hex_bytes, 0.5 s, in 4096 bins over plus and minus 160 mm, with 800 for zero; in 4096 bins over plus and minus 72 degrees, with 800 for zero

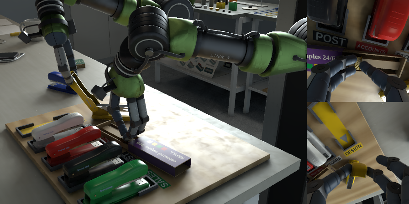R -208 291 824, 16 99 5, -16 -2 99, 30, tips 0 -17 144, 12 41 147, -12 18 150. L -59 367 683, 0 100 0, -71 0 70, 5, tips 0 11 146, 12 -10 146, -12 -10 146. Camera 1160, 0 40 92, 100 1 0

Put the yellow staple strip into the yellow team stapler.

800800800800800800E18800800800800800800800800800800800800800800800FFF80075F7CD8008747E38008797DB
